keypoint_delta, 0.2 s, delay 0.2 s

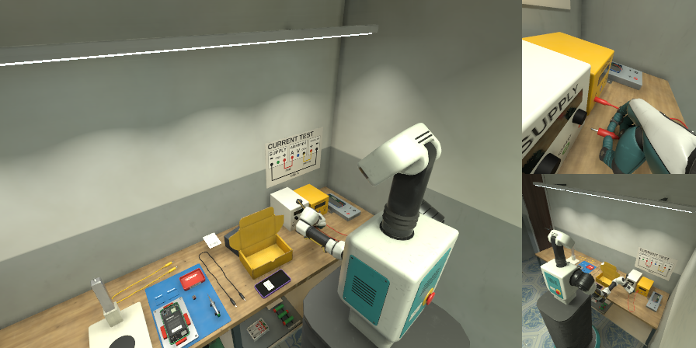R 241 970 1107, -20 93 32, 85 0 53, 0, tips 18 35 106, 19 55 107, 6 45 62, -10 43 56, -22 42 51. Base. Camera 999, -2 50 87, 100 4 0

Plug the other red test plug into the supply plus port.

R492501507508500506501500500t501509495i501493496m500500500r500500500l501499500 B500500500
